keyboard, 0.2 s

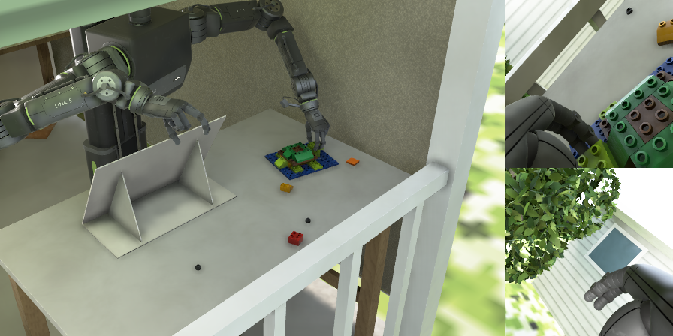R -137 662 1154, 48 87 -14, 83 -50 -24, 69, tips 13 -1 104, 20 80 105, 5 80 105, -8 34 55, -18 33 50. L 203 1027 1721, 0 100 -2, -49 1 87, 26, tips 13 -20 104, 20 -58 105, 6 -58 105, -8 -35 47, -18 -35 43. Base. Camera 1077, 0 55 84, 100 0 0

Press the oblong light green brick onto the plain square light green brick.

L> d1 f1 x15
